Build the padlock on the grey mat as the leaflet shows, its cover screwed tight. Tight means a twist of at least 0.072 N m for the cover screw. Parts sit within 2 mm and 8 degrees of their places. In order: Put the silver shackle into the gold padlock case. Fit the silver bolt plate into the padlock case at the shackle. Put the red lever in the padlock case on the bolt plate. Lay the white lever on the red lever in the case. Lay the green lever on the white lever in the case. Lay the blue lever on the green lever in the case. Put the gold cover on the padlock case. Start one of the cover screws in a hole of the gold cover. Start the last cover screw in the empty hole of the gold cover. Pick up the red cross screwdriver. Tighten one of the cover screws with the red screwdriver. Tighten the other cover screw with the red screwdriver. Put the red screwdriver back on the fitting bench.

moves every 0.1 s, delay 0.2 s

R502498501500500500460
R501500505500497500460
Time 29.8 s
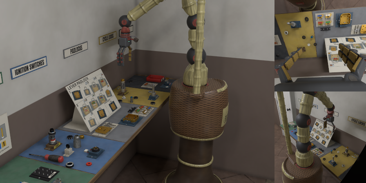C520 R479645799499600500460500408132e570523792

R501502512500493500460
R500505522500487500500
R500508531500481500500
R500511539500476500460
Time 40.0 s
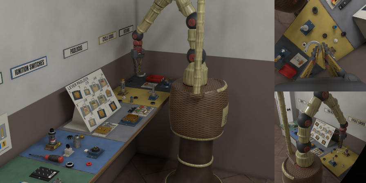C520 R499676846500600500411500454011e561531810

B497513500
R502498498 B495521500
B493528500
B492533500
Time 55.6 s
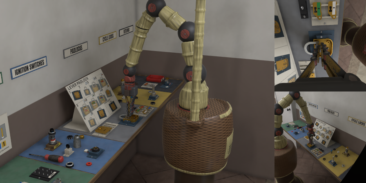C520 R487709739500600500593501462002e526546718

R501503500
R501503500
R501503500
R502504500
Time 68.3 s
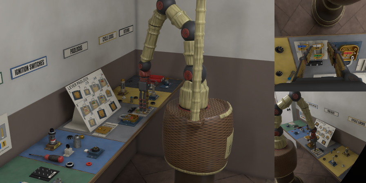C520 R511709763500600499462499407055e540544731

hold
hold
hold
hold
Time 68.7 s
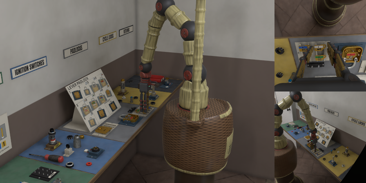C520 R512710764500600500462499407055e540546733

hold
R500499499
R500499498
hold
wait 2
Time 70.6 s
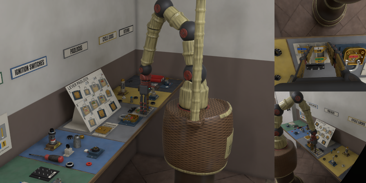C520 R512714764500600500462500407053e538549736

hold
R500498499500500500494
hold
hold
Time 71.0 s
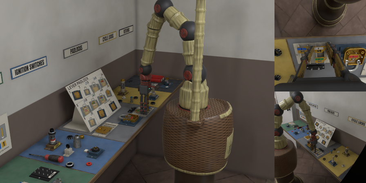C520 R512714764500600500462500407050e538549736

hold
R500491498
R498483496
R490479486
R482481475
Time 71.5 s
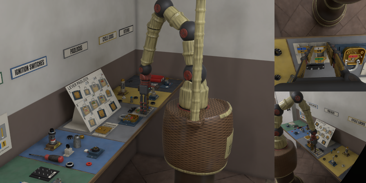C520 R512713764500600500462500407050e538548735

R474488466
R469494461
R469498460
R472499464
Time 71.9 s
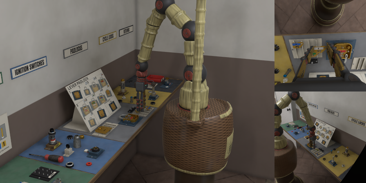C520 R504706755500600500462500407050e538543725

R478501470
R483502477
R489503485
R494504492
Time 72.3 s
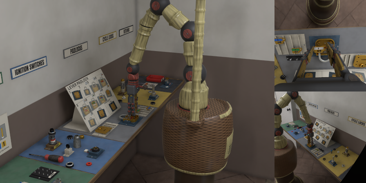C520 R492706739500600500462500407050e531543717

R498503497500501501500
R501500499
R502498500500500500500
hold
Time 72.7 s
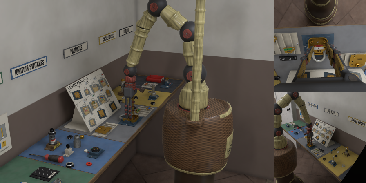C520 R488708734500600500462500408050e528544715

hold
hold
hold
hold
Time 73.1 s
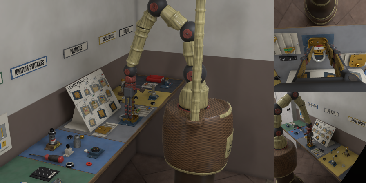C520 R488708734500600500462500408050e528544715

R502499501
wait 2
R501498500
hold
R501499500
R502501501500499500500
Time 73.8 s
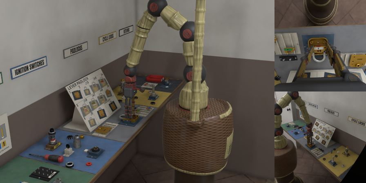C520 R488708734500600500462500408050e528544715

R502502501500498500500
hold
R501501500
R501501500
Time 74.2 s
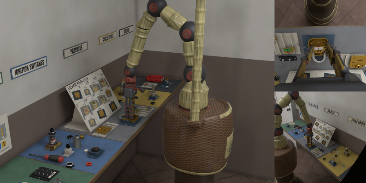C520 R489709735500600500463500407050e528545715

R501501500
R501501500
R501498500
hold
hold
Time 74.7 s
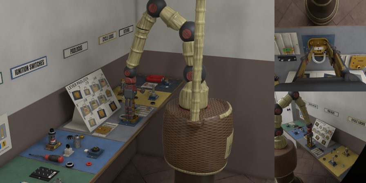C520 R489710735500600500464500407050e527546716

hold
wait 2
R502499501
R502500501500500500510
R501500500500500500505
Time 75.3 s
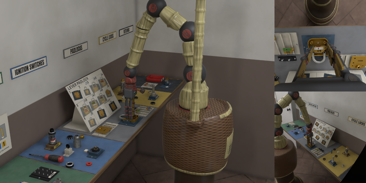C520 R489710734500600500464500407050e527545715

R501499500
hold
hold
hold
hold
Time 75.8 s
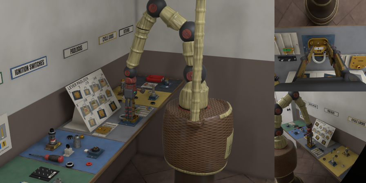C520 R489710735500600500464500407052e527546716

hold
R502493504
R504488509
R508489520
R512493532500501500500
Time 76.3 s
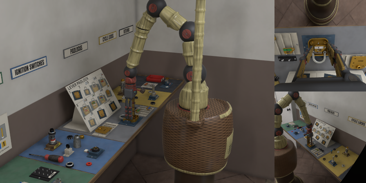C520 R489709735500600500464500407055e528545716

R514496542
R516498546
R515500544
R514501539
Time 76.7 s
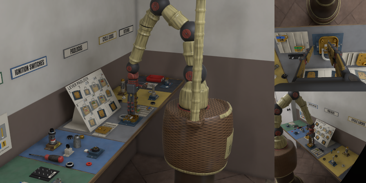C520 R493706748500600500463500407055e532544722

R511503532501501500500
R509506524
R505508514
R502507506
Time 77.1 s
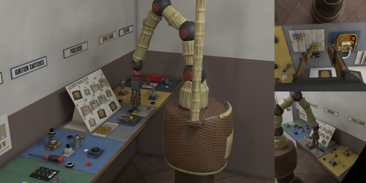C520 R499707765500600499462499407055e535546731

R501504501
hold
hold
hold
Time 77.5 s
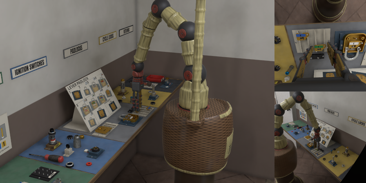C520 R500711769500600500462500407055e534549735

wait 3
R500498499
hold
hold
R501499499
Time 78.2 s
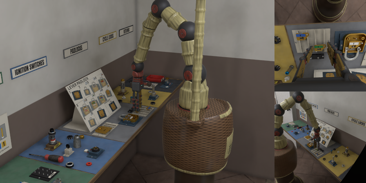C520 R500710769500600500462500407055e534549735

hold
R501501499
R501505500
R501508500
R501507500
R501504499
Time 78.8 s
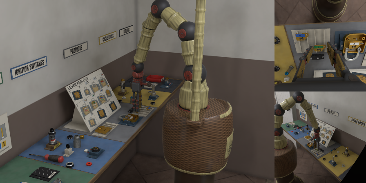C520 R500712769500600500462500407055e533550735

R501501499
hold
R501499499500500500491
hold
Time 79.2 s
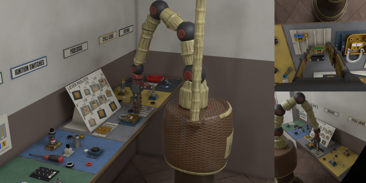C520 R500714769500600500462500407055e532551737

hold
hold
hold
hold
R501498500500500500494
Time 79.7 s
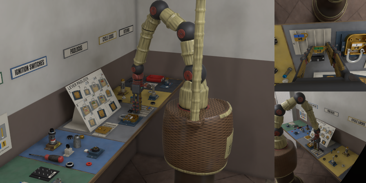C520 R500715769500600500462500407050e532552737

hold
hold
hold
R500491498
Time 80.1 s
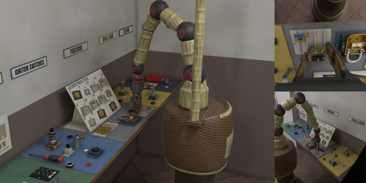C520 R500714769500600500462500407050e532551737

R499483495
R496479484
R492481471
R487487459
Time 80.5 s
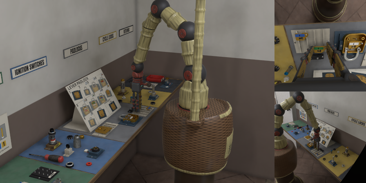C520 R499710768500600500462500407050e533549735

R484494453
R485498454
R487499459
R490500466
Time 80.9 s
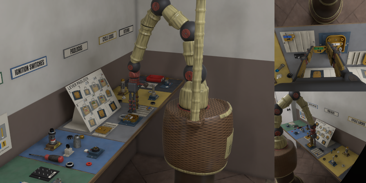C520 R493706750500600501462501407050e533544723

R493502473499501501500
R496504482
R498505491
R499503497
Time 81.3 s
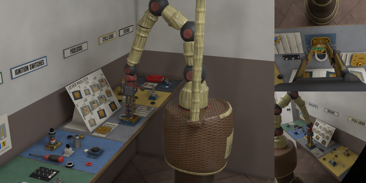C520 R489707736500600501461501408050e530544715

hold
hold
hold
hold
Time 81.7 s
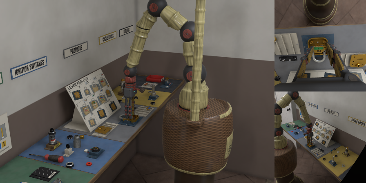C520 R488708734500600500461500408050e528545715

hold
R502499501
hold
hold
hold
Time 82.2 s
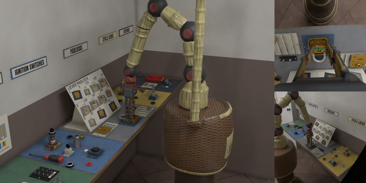C520 R489709734500600500461500408050e528545715

R501499501500499500500
R501500501500498500500
R501501500500498500500
R501501500
R501501500
hold
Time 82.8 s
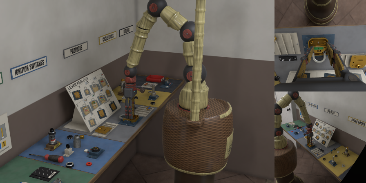C520 R489709735500600500463500407050e528545715

R501501500
R501501500
R501498500
hold
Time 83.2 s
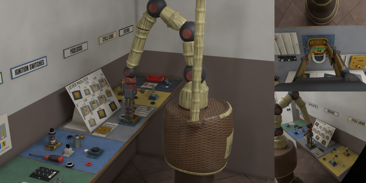C520 R488710735500600500464500407050e527546716

hold
R502499501
hold
hold
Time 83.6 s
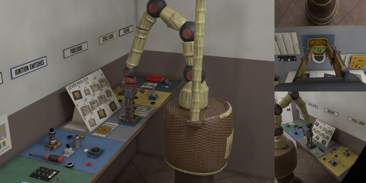C520 R488710734500600500464500407050e527546715

hold
R501499500500499500510
R501499500500499500505
R502499500500500500500
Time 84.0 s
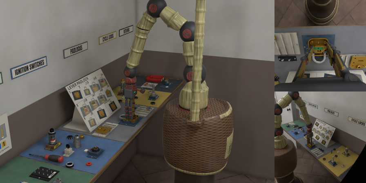C520 R489710735500600500464500407050e527546716

hold
hold
R501500500
hold
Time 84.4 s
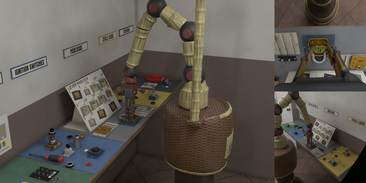C520 R489710735500600500464500407054e527546716

hold
R502494503
R505489506
R511488516
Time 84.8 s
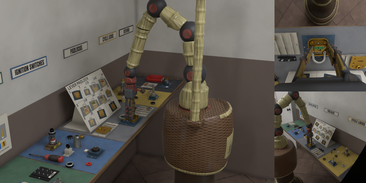C520 R489710735500600500464500407055e527546716

R518491526
R524496534
R527498538500501500500
R527499540
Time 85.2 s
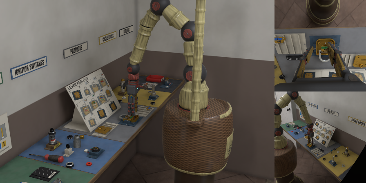C520 R494706743500600500464500407055e532543718

R527498540
R527499540
R527499539
R525500536501501499500
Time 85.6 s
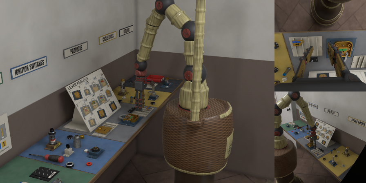C520 R506706760499600499463499407055e539543727

R522501531
R517504524
R513506518
R508508510
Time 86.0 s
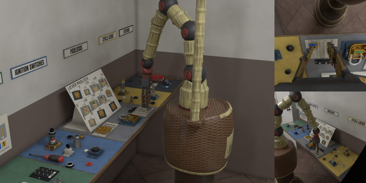C520 R516707776500600499462499407055e544545736

R503507504
hold
hold
R501498499
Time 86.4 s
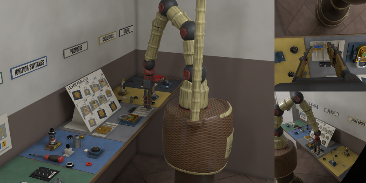C520 R518710780500600500463500407055e544548741

R501499499
hold
hold
R500498498
hold
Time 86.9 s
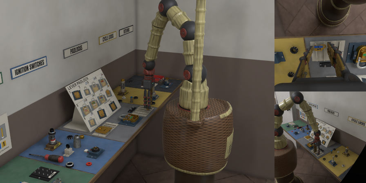C520 R518710780500600500462500407055e544548741

R500498498
hold
hold
hold
R501503500
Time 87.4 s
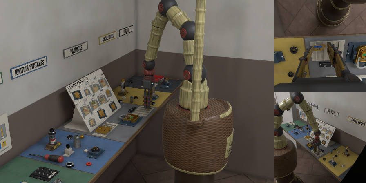C520 R518710779500600500462500407055e544548741

R502508501
R502509500
R501506500
R500502499
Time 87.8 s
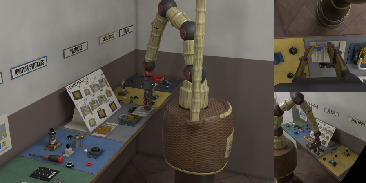C520 R518713780500600500462500407055e543549742

hold
R500498499500500500491
hold
R501499499
hold
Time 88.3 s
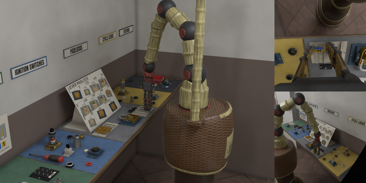C520 R518714780500600500462500407055e543551744

hold
hold
R500498499500500500494
hold
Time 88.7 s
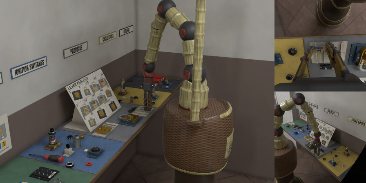C520 R518714780500600500462500407051e543551744

hold
R500492498
R499485496
R493480487
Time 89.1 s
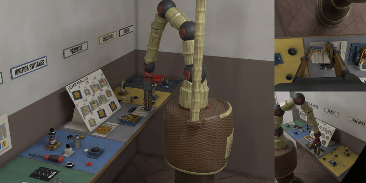C520 R518714780500600499462500407050e543551744

R487480477
R479486467
R475493461500500500500
R473498458
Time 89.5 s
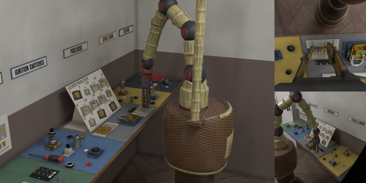C520 R514707773500600500462500407050e544546737

R473498458
R474499458
R475499460
R476499463
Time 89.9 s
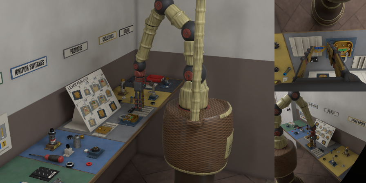C520 R502706755501600501462501407050e538544726

R479500467
R483501473
R487502479
R491503486
